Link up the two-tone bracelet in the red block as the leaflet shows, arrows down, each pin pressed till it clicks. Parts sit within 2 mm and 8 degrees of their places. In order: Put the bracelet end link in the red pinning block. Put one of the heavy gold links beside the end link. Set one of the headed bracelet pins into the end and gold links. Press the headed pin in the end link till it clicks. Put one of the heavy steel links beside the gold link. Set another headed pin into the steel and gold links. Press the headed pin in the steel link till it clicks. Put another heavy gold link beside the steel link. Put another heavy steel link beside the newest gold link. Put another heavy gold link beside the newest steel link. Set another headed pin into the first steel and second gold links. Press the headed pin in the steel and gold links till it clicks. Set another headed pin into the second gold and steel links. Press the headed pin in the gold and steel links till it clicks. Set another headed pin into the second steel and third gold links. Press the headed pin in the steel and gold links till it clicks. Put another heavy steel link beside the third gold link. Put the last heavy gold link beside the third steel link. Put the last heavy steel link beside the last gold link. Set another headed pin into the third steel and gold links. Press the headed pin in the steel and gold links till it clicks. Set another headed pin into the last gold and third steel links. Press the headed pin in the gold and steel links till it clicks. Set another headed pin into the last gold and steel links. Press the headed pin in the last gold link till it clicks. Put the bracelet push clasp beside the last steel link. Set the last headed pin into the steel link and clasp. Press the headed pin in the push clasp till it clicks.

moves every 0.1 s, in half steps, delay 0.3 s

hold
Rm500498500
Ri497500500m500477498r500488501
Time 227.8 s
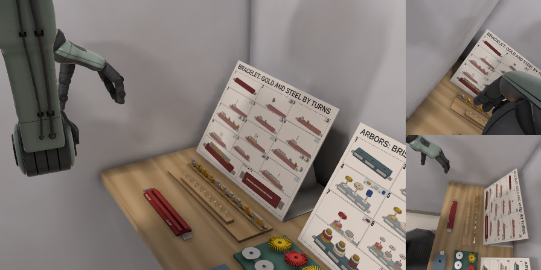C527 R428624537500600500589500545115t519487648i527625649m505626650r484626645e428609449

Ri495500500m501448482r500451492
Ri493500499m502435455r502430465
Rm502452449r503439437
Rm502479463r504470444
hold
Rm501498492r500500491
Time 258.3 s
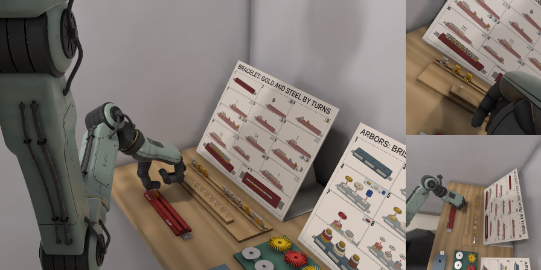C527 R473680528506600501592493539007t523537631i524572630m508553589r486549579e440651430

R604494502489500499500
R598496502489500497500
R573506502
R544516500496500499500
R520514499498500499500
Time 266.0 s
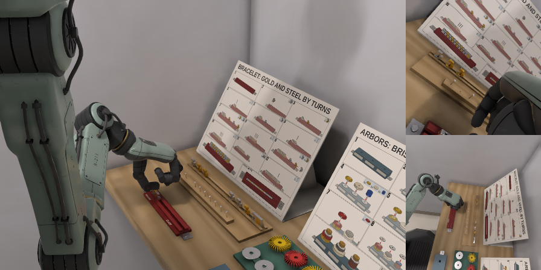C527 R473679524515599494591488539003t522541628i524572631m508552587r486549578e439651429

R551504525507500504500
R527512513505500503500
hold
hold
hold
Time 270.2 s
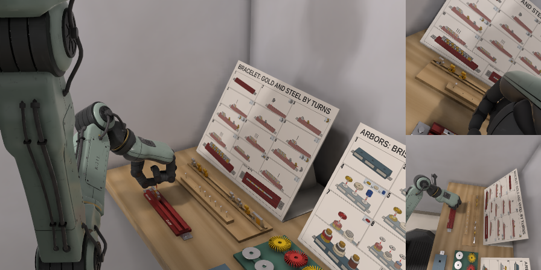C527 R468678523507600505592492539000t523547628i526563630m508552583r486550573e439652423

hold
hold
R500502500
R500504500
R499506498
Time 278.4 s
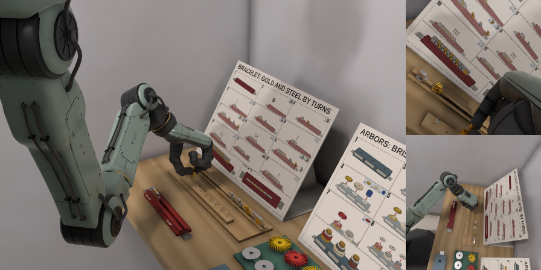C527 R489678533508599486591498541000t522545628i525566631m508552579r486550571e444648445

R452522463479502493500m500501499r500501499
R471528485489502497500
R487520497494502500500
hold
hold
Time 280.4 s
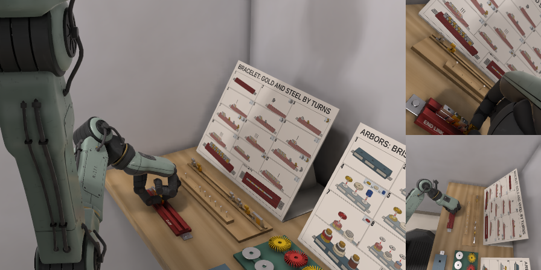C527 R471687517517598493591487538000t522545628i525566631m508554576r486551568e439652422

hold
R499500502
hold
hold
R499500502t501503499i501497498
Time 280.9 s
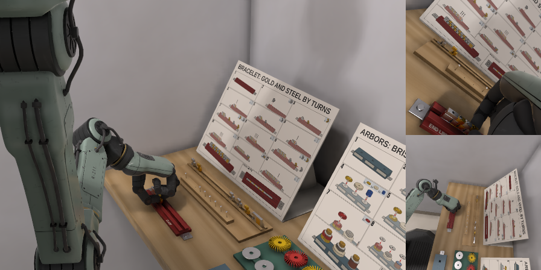C527 R470687519517598494591487538000t522545628i525566631m508554576r486551568e439652422

Rt501500500i500499500
Rt500499500i500501500
Rt500499500
Rt500499500i500501500
Rt500499500i500501500
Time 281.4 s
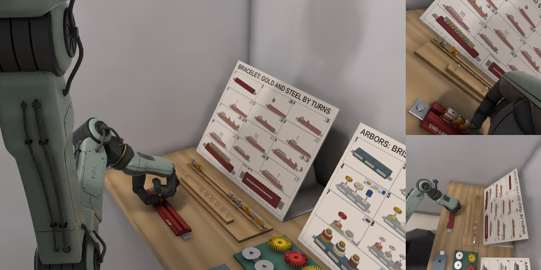C527 R470687519517598495591487538000t522545628i525566631m508554576r486551568e439652423

Rt500495500i499504500
Ri499504499
Rt500497500i499504499m500499503r500499503
Rt501500500m500500507r500499506
R502486499t501501500i500501500m500500507r500499506
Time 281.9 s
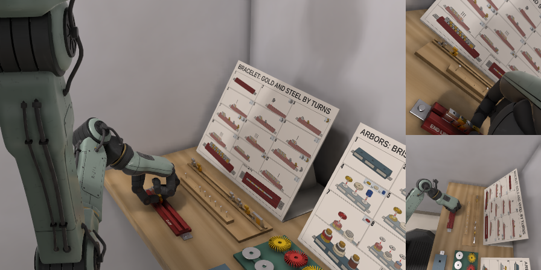C527 R470687519517598495591487538000t521543628i524568631m508554576r486551568e439652423

R504460499m499500507r500499507
R527452501499500502500m499500506r500499506
R565468503497498503500m500500503r500498505
R590484504495498505500m500500503r500499503
R601492505495500505500m500500502
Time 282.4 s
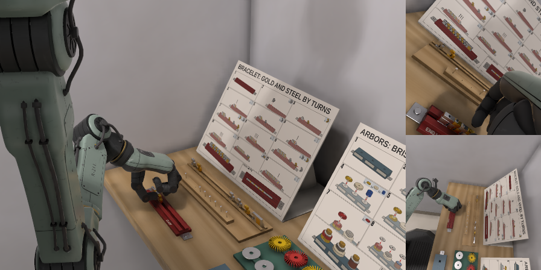C527 R470683519517598495591487538003t522540628i524572631m508553584r486550574e439652423

R601494505495500505500
R599494506495498504500m500500502
R597494504495498504500m500500501
R594496503497500503500
R578504503497500503500
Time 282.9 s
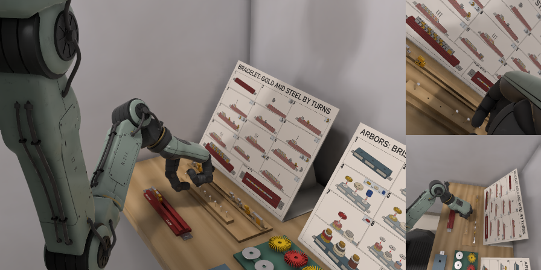C527 R491678520512599491592493539003t522540628i524572631m508553588r486548580e442651430

R552516502
R527516501500500500500
R508508500
hold
hold
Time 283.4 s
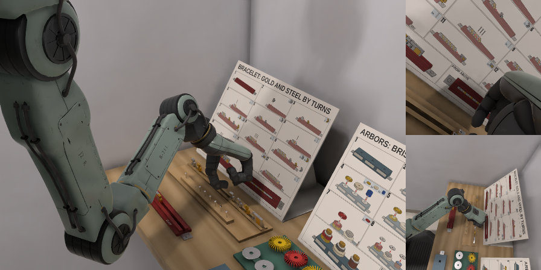C527 R515679520507599487591499541003t522540628i524572631m508553589r486548580e450649438

R501516502
R500532500
R498534501
R498526501
R499514498
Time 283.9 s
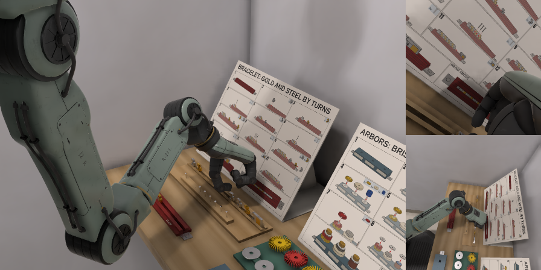C527 R516681521507599487591499541003t522540628i524572631m508553589r486548580e450649438

hold
R500500500
hold
Rt500501500i500498500
Rt500505500i500495500
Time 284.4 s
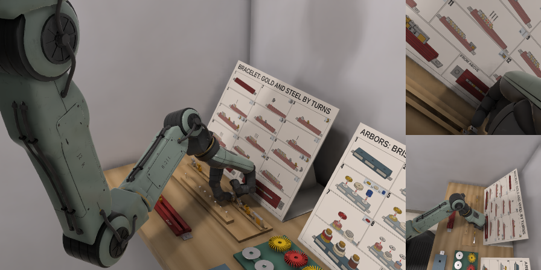C527 R516687520507599487591499541003t522540628i524572631m508553589r486548580e449649437

hold
Ri501495500
Rt500503500i501495500
Rt500499500i500499500
Rt500502498i500498498m500500499r500500499
Rt501505497i501496496m500500496r500500496
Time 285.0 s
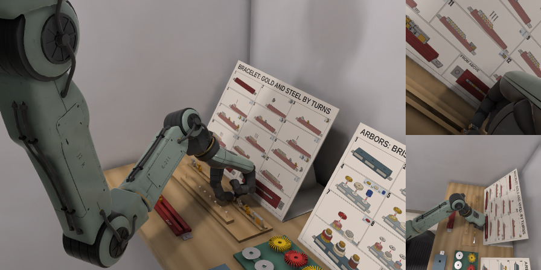C527 R516687521507599487591499541000t522545629i525567631m508553589r486548580e449649437

R500496500t501507496i501494496
R500476500t501506497m500500496r500500496
R494456500i501494498m500500496r500500497
R463458494m500500496r500500497
R428472489m500500496r500501497
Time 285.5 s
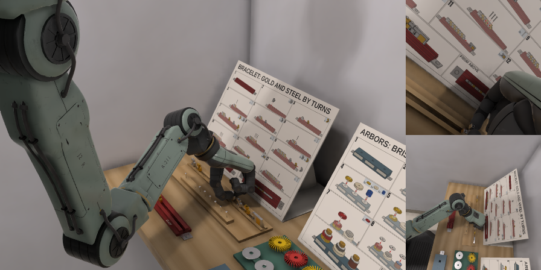C527 R516686520507599487591499540000t522545628i525566630m508553586r486548576e449649437

R409488486496500499500t501507498i501494497m500500496r500501497
R405496487493500498500
R403506487486502496500m500500497r500501497
R404512489479502491500m500501497r500501497
R406514491475502490500
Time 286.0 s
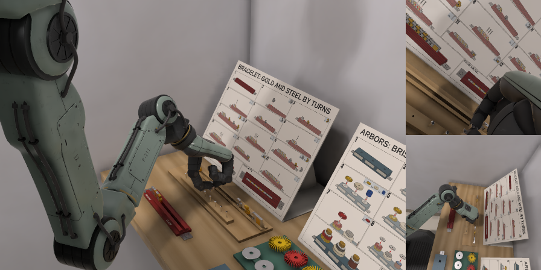C527 R500678518508599486591498541000t522546628i525566631m508553580r486549571e445650434

R414514491477502492500i501493496m500501498r500501498
R436518493482502495500
R462522496489500497500
R483514499494500500500
hold
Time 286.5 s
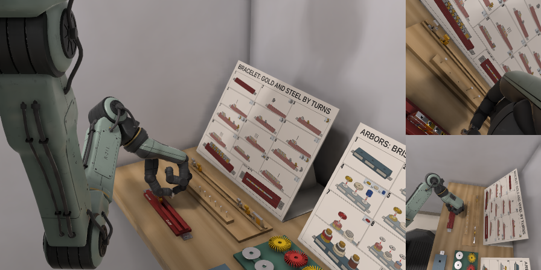C527 R476681515516594469592497539000t522546628i525566631m508554576r486551568e440650434

hold
hold
R498506501502500501500
R499512502
R501510502502500499500
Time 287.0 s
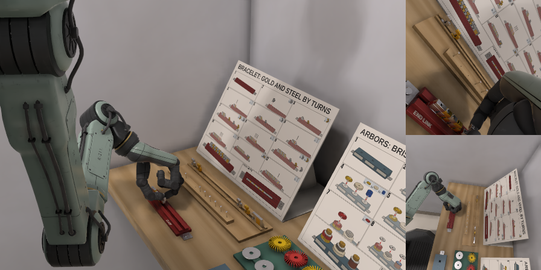C527 R473683514517592465592498539000t522546628i525566631m508554576r486551567e439650436

R502504501506500498500
R502504499513498496500
R499506496521496494500
R498506494524498497500
R500506494523500502500
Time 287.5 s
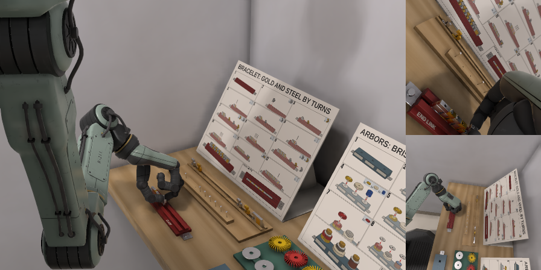C527 R473685515517593469592496539000t522545629i525566631m508554576r486551567e439650434

R501506496522500506500
R499506496522498506500
R496504501
R495502505504500501500
R495500512
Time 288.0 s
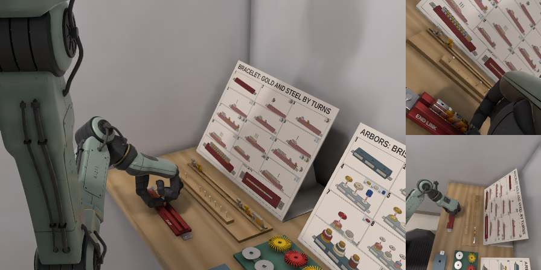C527 R473687515517598490591489539000t522545629i525566631m508554576r486551567e439652422

R493500512
hold
hold
Rt503505497i501495497
Rt501502499i500498499
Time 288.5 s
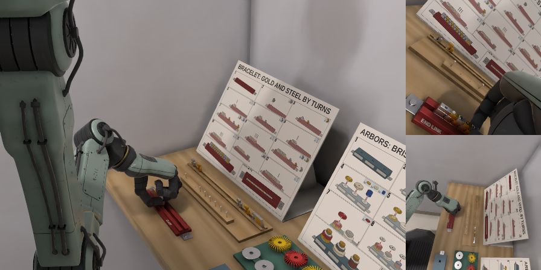C527 R472687517516598494592488538000t520546628i525566631m508554576r486551567e439652420

Rt500499500i500501500
hold
Rt500498500i500501500
Ri500501500
Rt500497500i499503500
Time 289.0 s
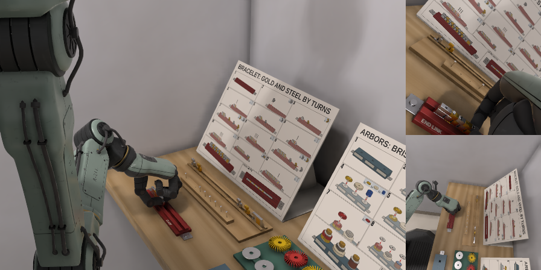C527 R472687517516599494591488538000t520545628i525567631m508554576r486551567e439652420

Rt500496500i499504499
Rt501497500m500499503r500499503
Ri500502500m500498508r500499506
R500496500t502500500m500498509r500499508
R502472501m500499509r500499507
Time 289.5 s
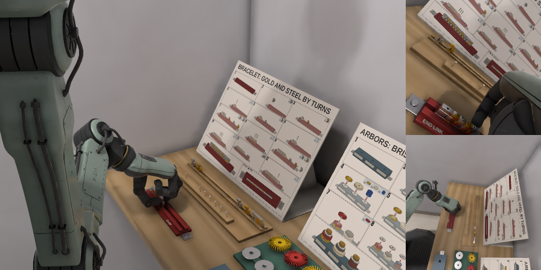C527 R471687517516599494591488539002t520541629i524571631m508554576r486551567e439652421

R507452510m500500506r500499506
R524458541499500502500m500500503r500499504
R541478572495500505500m500501502
R549490588495498505500
R550494590495498505500r500500501
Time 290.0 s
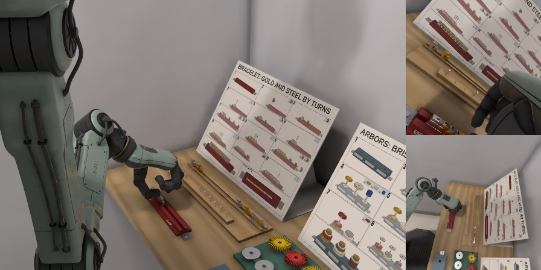C527 R473680519516599494591488539002t522541629i524572631m508552588r487549578e439652423

R551494587495500505500m500500501
R551492586497500505500
R548494584497498503500
R544498577497498503500
R531508558
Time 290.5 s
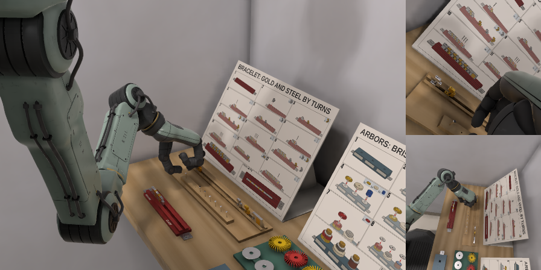C527 R486678542510599488592496539003t522541629i524572631m508552589r487549580e443647448

R518518534502500501500
R508514514
hold
hold
R499502498500498500500
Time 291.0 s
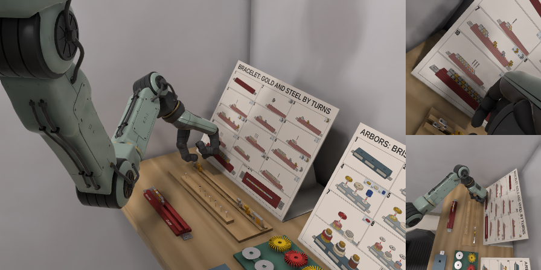C527 R495680557507599486592499540003t522541629i524572631m508552590r487549580e449639466

hold
R500510500
R500524500
R500532500
R500530500
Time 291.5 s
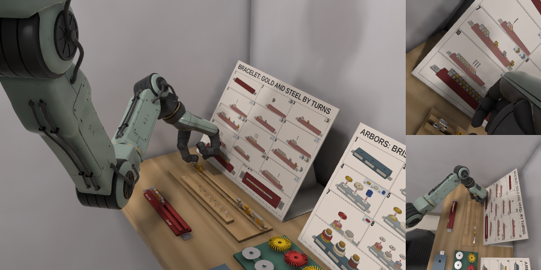C527 R495680557507599487591499541003t522541629i524572631m508552590r487549580e449639466

R499520498
hold
R500500500
hold
hold
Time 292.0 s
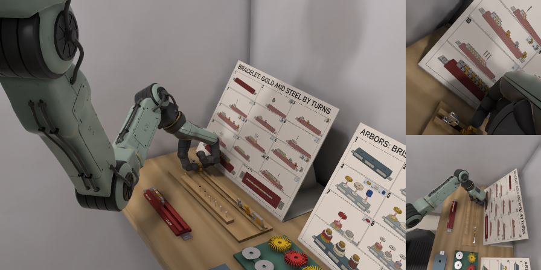C527 R495687557507599487591499541003t522541629i524572631m508552590r487549580e448640465

R500500500t500503500i500496500
Rt500505500i500495500
Ri500495500
Rt500504500i501495500
Rt500499500i500499500
Rt501501499i501497498m500500499r500500499
Rt501504497i501495496m500500496r500500496
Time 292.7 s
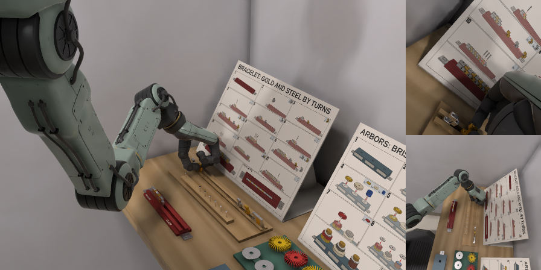C527 R495687557507599487591499541000t522544629i524568631m508552590r487549580e448640465

Rt501507496i501494496
R500488500m500500496r500500496
R500464500i501494497m500500496r500500497
R497454480m500500496r500500497
R490464443m500500496r500500497
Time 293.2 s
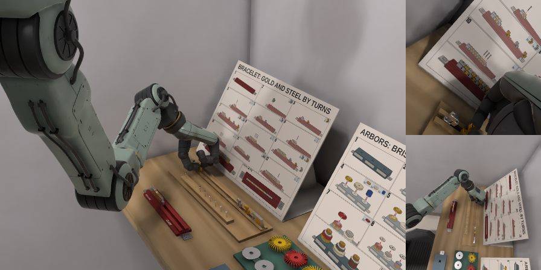C527 R495687557507599487591499541000t523545628i525566630m508552586r487549577e448640465

R485482415m500500496r500501497
R482492405
R478498405496502499500m500500496r500501497
R472502408491502496500
R463502413484502494500m500501498r500501497
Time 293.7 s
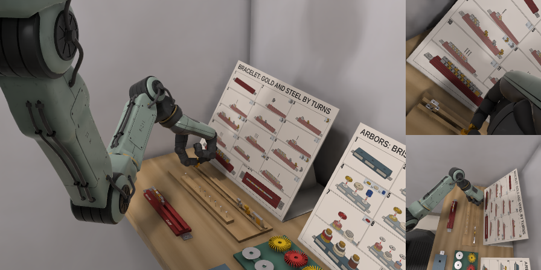C527 R493678547507599487591498541000t522545628i525566630m508552580r487549572e447644456

R454504415479502491500
R449506421476502490500
R449508427475502490500
R457516450479502493500
R470528481489502497500
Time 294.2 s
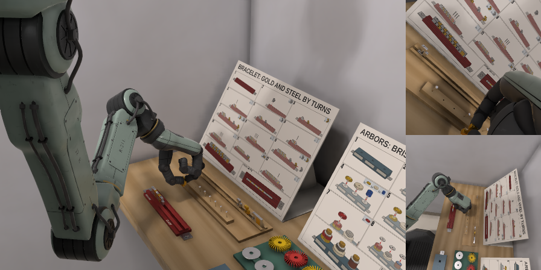C527 R484678522512597479592498540000t522545628i525566630m508553577r486551568e442650438

R484528502494502500500
R495514505
hold
hold
hold
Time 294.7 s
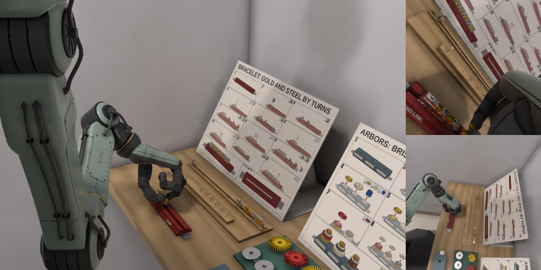C527 R474683512517592466592498539000t522545628i525566630m508553576r486551568e439651433

R498506501
R499512502502500499500
R501510502504500499500
R504504501505498496500
R501504498511496495500
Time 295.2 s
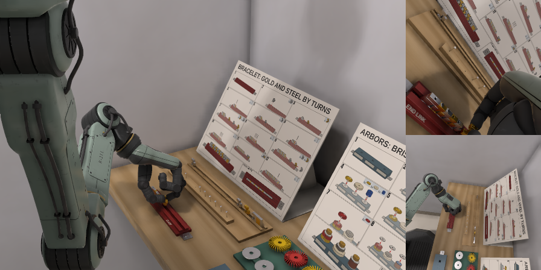C527 R474684512516592465592499539000t522545628i525566630m508553576r486551568e439651433

R497506497519496495500
R499506496525498499500
R498506494526500503500
R500506494524500506500
R499506496522500504500
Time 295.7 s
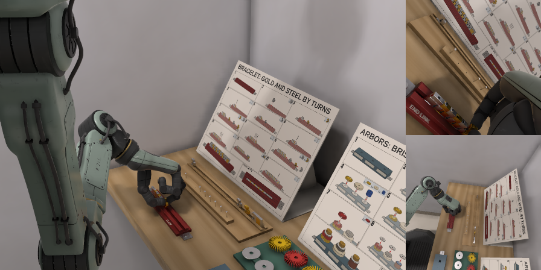C527 R474686512520594474591492540000t522545628i525566630m508553576r486551568e439651427

R496502501513500503500
R496500507
R494500510
R494500510
R495500505
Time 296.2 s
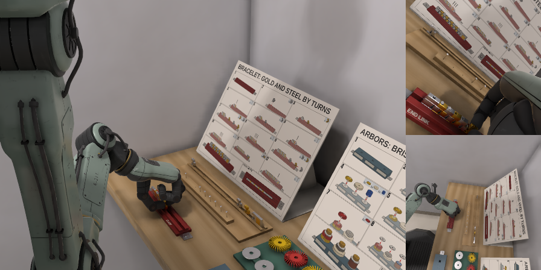C527 R474687512517598493591487538000t522545628i525566630m508553577r486551568e439652416

hold
R499500502
hold
Rt502505498i501496498m500501499r500501500
Rt500502499i500498499m500500499r500501500
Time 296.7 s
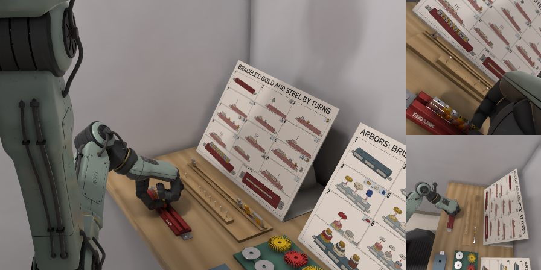C527 R473687514517598493591487538000t522545628i525566630m508553577r486551568e439652418

Rt500499500i500501500m500499500r500499500
Rm500499501r500499500
Rt500499500i500501500
Rt501499500i500501500
Rt500496500i499503500
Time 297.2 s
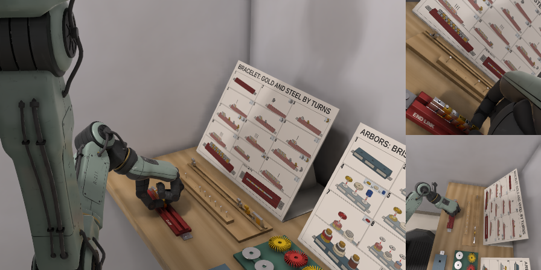C527 R473687514517598493591487538000t521545628i525566630m508553576r486551568e439652418

hold
Rt500498500i500503500m500500502r500499502
Ri500502500m500499507r500499506
R500494500t501500501m500499508r500499506
R505470503m500499508r500499507
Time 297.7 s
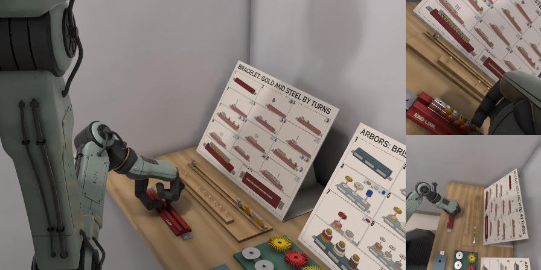C527 R473687514517598493591487538001t521541628i524570631m508553577r486551568e439652418

R513446509502500501500m500500506r500499506
R542450526506498507500r500499505
R572468544507496510500r500500503
R585478553509498510500m500501502
R583482552509498510500
